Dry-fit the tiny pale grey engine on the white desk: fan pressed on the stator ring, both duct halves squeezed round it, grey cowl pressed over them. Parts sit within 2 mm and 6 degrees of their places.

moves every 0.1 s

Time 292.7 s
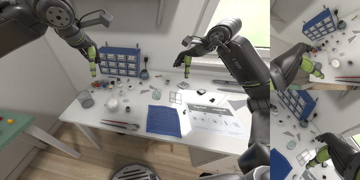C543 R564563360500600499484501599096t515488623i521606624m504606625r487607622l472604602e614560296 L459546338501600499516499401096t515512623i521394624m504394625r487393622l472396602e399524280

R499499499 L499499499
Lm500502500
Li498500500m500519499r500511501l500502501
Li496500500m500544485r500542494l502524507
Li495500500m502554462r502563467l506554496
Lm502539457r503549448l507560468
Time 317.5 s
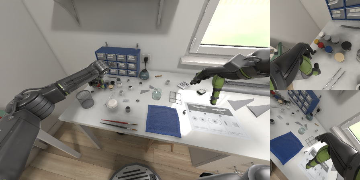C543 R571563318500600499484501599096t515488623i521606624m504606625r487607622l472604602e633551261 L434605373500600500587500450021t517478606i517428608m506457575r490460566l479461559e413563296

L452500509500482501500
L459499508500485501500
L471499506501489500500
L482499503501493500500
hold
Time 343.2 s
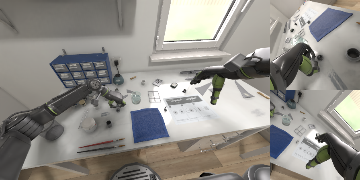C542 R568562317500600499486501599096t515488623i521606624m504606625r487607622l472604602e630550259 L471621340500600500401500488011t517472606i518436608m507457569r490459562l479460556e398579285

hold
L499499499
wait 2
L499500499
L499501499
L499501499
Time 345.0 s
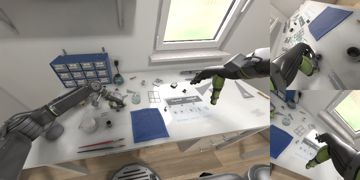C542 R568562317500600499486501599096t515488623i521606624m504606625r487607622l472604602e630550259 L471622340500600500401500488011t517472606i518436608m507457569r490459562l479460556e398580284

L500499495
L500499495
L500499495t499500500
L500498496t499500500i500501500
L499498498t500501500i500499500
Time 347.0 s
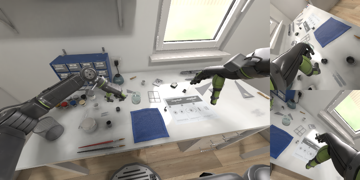C542 R568562317500600499486501599096t515488623i521606624m504606625r487607622l472604602e630550259 L471603338500600500401500487020t517477607i517429608m507457574r491459566l479461560e397572286

L499499499
hold
hold
B499495502
B497487505
B495477509
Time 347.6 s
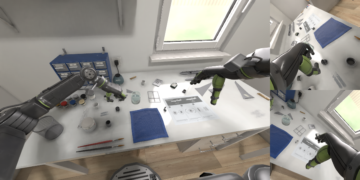C542 R570562317500600499485501599096t515488623i521606624m504606625r487607622l472604602e631550259 L473603338500600500401500487020t517477607i517429608m507457574r491459566l479461560e398572286

B492467512
B490459515
B489453518
B489447520
B488442522
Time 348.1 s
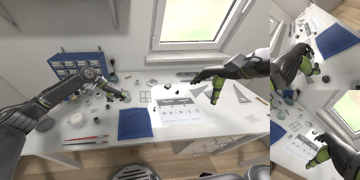C543 R571563319500600499484501599096t515488623i521606624m504606625r487607622l472604602e631551262 L474603338500600500401500485020t517477607i517429608m507457574r491459566l479461560e398572286

B487439523
B486438524
B487438524
B487440523
B488443522
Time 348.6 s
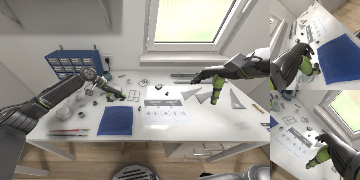C543 R569561317500600499485501599096t515488623i521606624m504606625r487607622l472604602e628549259 L472601337500600500401500486020t517477607i517429608m507457574r491459566l479461560e395570285

B488447520
B489453518
B491460516
B493467513
L498500500500500499500 B495476509
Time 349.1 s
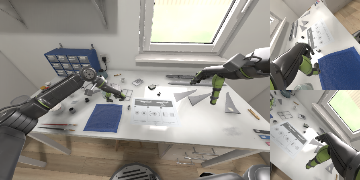C543 R571564314500600499485501599096t515488623i521606624m504606625r487607622l472604602e631552258 L473604334500600500401500486020t517477607i517429608m507457574r491459566l479461560e397573282

B497486505
hold
hold
hold
hold
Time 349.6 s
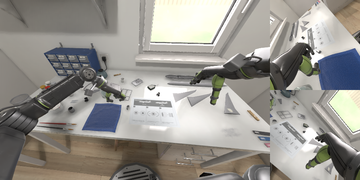C543 R568563315500600499486501599096t515488623i521606624m504606625r487607622l472604602e630552257 L472604337501600500401500488020t517477607i517429608m507457574r491459566l479461560e397573285

hold
hold
hold
hold
L503500500500493500500t499502500i499498500
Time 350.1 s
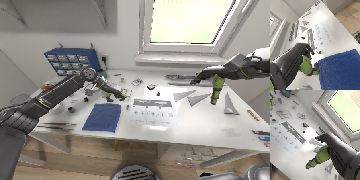C543 R569563315500600499487501599096t515488623i521606624m504606625r487607622l472604602e629551257 L472604337500600500401500487020t517477607i517429608m507457574r491459566l479461560e396573286

L508500500500484500500
L512501500501476500500
L515501501501470500500
L517501501501465499500
L518501501501464499500
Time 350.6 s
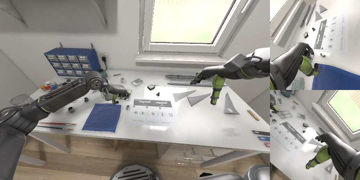C543 R569563315500600499486501599096t515488623i521606624m504606625r487607622l472604602e629551257 L480605338500600500421500438023t516479607i516427608m507457574r491459566l479461560e396573286

L518501502500466499500
L516501502500469499500
L511501501501476500500
L506500501501484500500e512498508
L502499500500492500500
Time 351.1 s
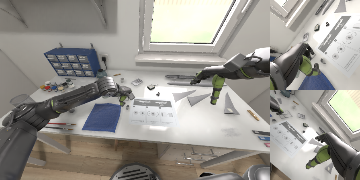C543 R568563315500600499486501599096t515488623i521606624m504606625r487607622l472604602e629551257 L486606339500600500456500410023t516479607i516427608m507457574r491459566l479461560e404573291

L500499499
hold
hold
hold
L501511499500498499500
L501523499500496499500
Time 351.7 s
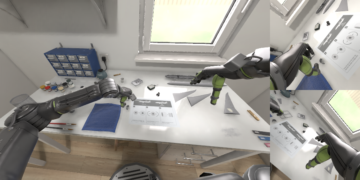C543 R568563315500600499486501599096t515488623i521606624m504606625r487607622l472604602e629551257 L487610339500600500458500409023t516479607i516427608m507457574r491459566l479461560e405574291

L501530498500495500500
L501531498500496500500
L501526499
L500519499
L499509499
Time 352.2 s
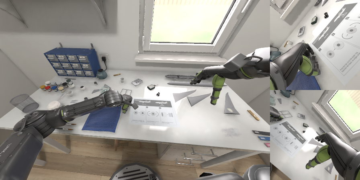C543 R569563315500600499487501599096t515488623i521606624m504606625r487607622l472604602e629551257 L487623339500600500463500407023t516479607i516427608m507457574r491459566l479461560e406583289

L499502499
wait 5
L499499500
hold
hold
hold
L499499501t500499500i500501500
Lt501495500i501505500
L500498500
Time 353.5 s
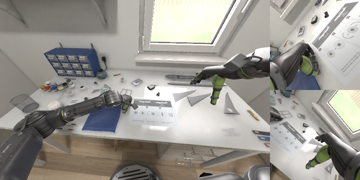C543 R568563315500600499486501599096t515488623i521606624m504606625r487607622l472604602e629551257 L487623340500600500463500407020t516478607i517429608m507457574r491459566l479461560e406583288

Li501505500
Li500505500
Lt500499499i500505500
Lt500498499i500505500
Lt501497500i501505500
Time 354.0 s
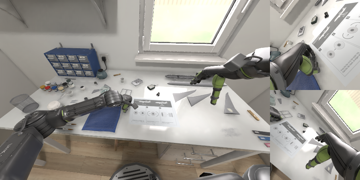C543 R568563315500600499486501599096t515488623i521606624m504606625r487607622l472604602e629551257 L487623340500600500463500407013t517474606i518436608m507457574r491459566l479461560e406583289

Lt500499500i500501499l500500499
Lm500500498r499500498l500500498
Lt500499499m500500497r499500497
Lt500498499i500503499l500500498
hold
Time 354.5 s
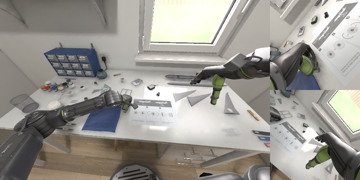C543 R568563315500600499486501599096t515488623i521606624m504606625r487607622l472604602e629551257 L487623339500600500463500407012t517473606i518436608m507457571r490459563l478460557e406583289

Lm500500498r500500499l501500498
L499498500
L499492500
L499484500
L500472499500498500500e501484507
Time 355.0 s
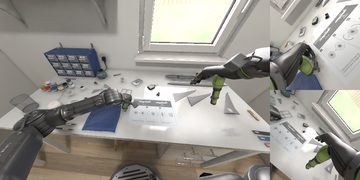C543 R568563315500600499486501599096t515488623i521606624m504606625r487607622l472604602e629551257 L487620340500600500463500407011t517472607i518436608m507457569r490459562l479460556e406581289

L497464500500495500500e500480508
L482463503500485500500e496482504
L465468505500474500500e491483500
L453479508500469500500
L447492509500468500500
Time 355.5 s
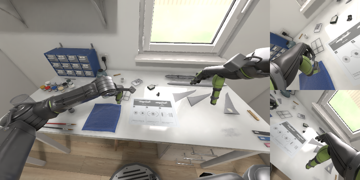C543 R568563315500600499486501599096t515488623i521606624m504606625r487607622l472604602e629551257 L474604342500600500496500400011t517472607i518436608m507457569r490459562l479460556e402572290

L446499509500467500500
L447500509500465500500
L447499509500464500500
L447499509500464501500e493497496
L447500508500465501500e492489497
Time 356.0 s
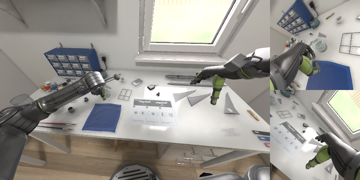C543 R569563315500600499487501599096t515488623i521606624m504606625r487607622l472604602e629551257 L446603347501600500558499419011t517472607i518436608m507457569r490459562l479460556e397572286

L447500508501465501500e491480498
L447499508501464501500e493475500
L448500508500465500500e496476501
L452504508500470500500e497478501
L459509507500476500500e499485501
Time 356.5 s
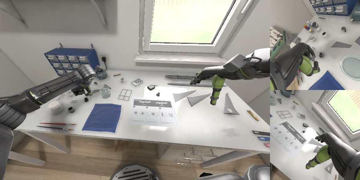C543 R569564315500600499486501599096t515488623i521606624m504606625r487607622l472604602e629552257 L418605352500600500595500470011t517472607i518436608m507457569r490459562l479460556e393561286

L475512503500484501500e502497502
L491513501501491501500e504503503
L499510499
hold
L499499499500500500500
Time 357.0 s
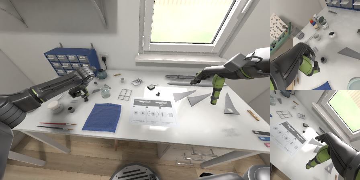C543 R569563315500600499486501599096t515488623i521606624m504606625r487607622l472604602e629551257 L412610353500600500599501486011t517472607i518436608m507457569r490459562l479460556e394560286

hold
L500499499
hold
hold
hold
L499507496500499499500
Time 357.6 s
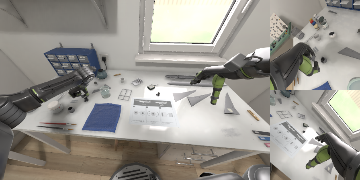C543 R569563315500600499486501599096t515488623i521606624m504606625r487607622l472604602e629551257 L412610353500600500599500487011t517472607i518436608m507457569r490459562l479460556e394561286

L499515494500498499500
L498520494500498500500
L499522495
L499519497
L500514499
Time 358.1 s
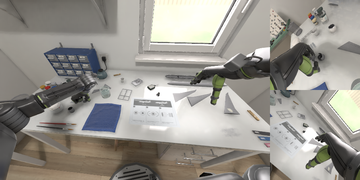C543 R569563315500600499486501599096t515488623i521606624m504606625r487607622l472604602e629551257 L411621351500600500599500489011t517472607i518436608m507457569r490459562l479460556e394566285

hold
L500501499
L499499499
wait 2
L500500499
L500501499
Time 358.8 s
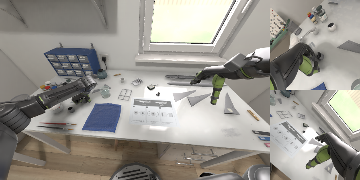C543 R569563315500600499486501599096t515488623i521606624m504606625r487607622l472604602e629551257 L411622351500600500599500489011t517472607i518436608m507457569r490459562l479460556e394567285

L500501499
L499501499
L499502500
hold
L500501499
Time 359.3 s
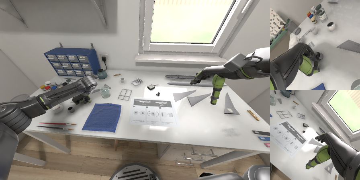C543 R569563315500600499486501599096t515488623i521606624m504606625r487607622l472604602e629551257 L411623352500600500599500489011t517472606i518436608m507457569r490459562l479460556e394568285

L500502499
hold
L499498499
hold
hold
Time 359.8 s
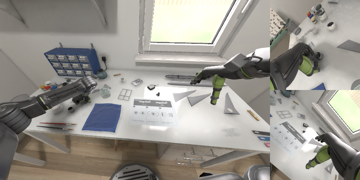C543 R569563315500600499486501599096t515488623i521606624m504606625r487607622l472604602e629551257 L411623351500600500599500489011t517472606i518436608m507457569r490459562l479460556e394568285

hold
hold
hold
L500499501
L500499503
L500499504
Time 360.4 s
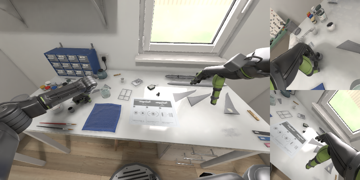C543 R569563315500600499486501599096t515488623i521606624m504606625r487607622l472604602e629551257 L412623352500600500599500489011t517472606i518436608m507457569r490459562l479460556e395568286

L500499504
L500498502i500501500
Lt500501500i500499500
Lt500504501i500497500
Lt499506500i499495499
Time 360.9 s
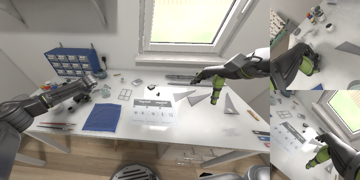C543 R569563315500600499486501599096t515488623i521606624m504606625r487607622l472604602e629551257 L412623353500600500599500489013t517474607i517435608m507457569r490459562l479460556e396568286

Lt499505500i499494500m500500502r500500502l500500502
Lt500501500m500500504
Lt500499500i500498500r500500502
Lr500500502l500500502
L499497499m499500501
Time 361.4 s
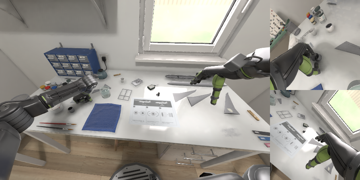C543 R569563315500600499486501599096t515488623i521606624m504606625r487607622l472604602e629551257 L412623353500600500599500489020t517477607i517429608m507457573r490460565l478461558e396568286

L499488499
L500480499500501500500t499505500i499494500m500500501r500500501
L500480500500511500500t499507501i499493500
L499485500500523500500
L499488500500530500500t500503500
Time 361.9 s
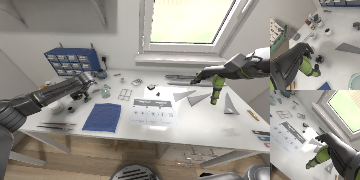C543 R569563315500600499486501599096t515488623i521606624m504606625r487607622l472604602e629551257 L411615354500600500596500472029t516483607i516422608m506457574r490460566l478460559e391564284

L500490500499533500500e478490480
L500491500499535499500e478490478
L500493500500535499500e479493477
L499494500500534500500
L499494500500534500500
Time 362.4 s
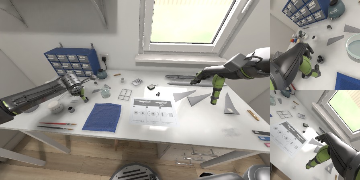C543 R569563315500600499486501599096t515488623i521606624m504606625r487607622l472604602e629551257 L412611354500600500560500420030t516484607i516422608m506457574r490460566l478460559e380560272

L500493501500534499500
L500494500500534500500
L499494500500531500500
L499495501500526500500
L499497501500520500500
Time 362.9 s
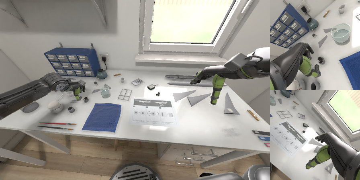C543 R569563315500600499486501599096t515488623i521606624m504606625r487607622l472604602e630551257 L412608355500600500505500400030t516484607i516422608m506457574r490460566l478460559e375559264

L499498500500513500500
L500498499500506500500
hold
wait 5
L500500499
hold
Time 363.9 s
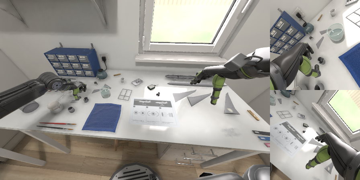C543 R569563315500600499486501599096t515488623i521606624m504606625r487607622l472604602e630551257 L412608355500600500493500400030t516484607i516422608m506457574r490460566l478460559e374559263

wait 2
Lt500501501i500499502m500500501
Lt501505508i500493510m499499512
Lt502513515i502483516m498489532
Lt499522514i506477512m499461545
Lt498521507i507483505m501441535
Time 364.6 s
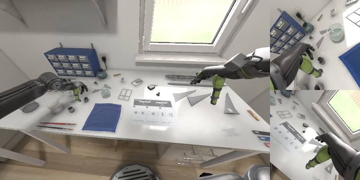C543 R569563315500600499486501599096t515488623i521606624m504606625r487607622l472604602e630551257 L412608355500600500493500400073t516503623i520399624m504432618r490460566l478460559e374559263

Lt499513501i506493501m502457516
Lt499505500i503498500m501476502
Lt500502500m500490500
hold
L500500500t500495501i500504501m500505500
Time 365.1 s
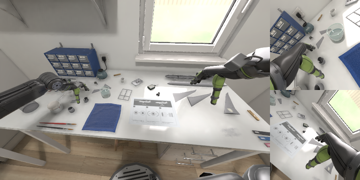C543 R569563315500600499486501599096t515488623i521606624m504606625r487607622l472604602e630551257 L412608355500600500493500400096t515511623i524395624m506394626r490460566l478460559e374559263

L501507501500502500500t500489501i500512501m500511499
L501515502500503500500t500485501i500513501m500511500e501503501
L500519502500502499500t500488500i500511500m500512500e501504501
L499518501500501499500t499489500i500510500m500512500
L500515499500501500500t499489500i500510500m500512500
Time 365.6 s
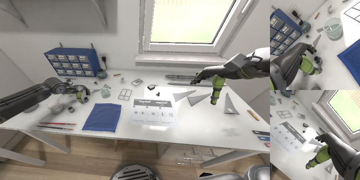C543 R569563315500600499486501599096t515488623i521606624m504606625r487607622l472604602e630551257 L412616356501600500489500401063t515492625i524414626m506414625r490460566l478460559e375561264

L500512499t500495500i500509500m500505500
L500507499t500497500i500504500m500505500
Lt500502500i500500499m500501500
Lt500497500i500501500m500502500r500500499l501500499
Lt500498500i500502500m500502500r500501500l501500500
Lt500497500r500500499
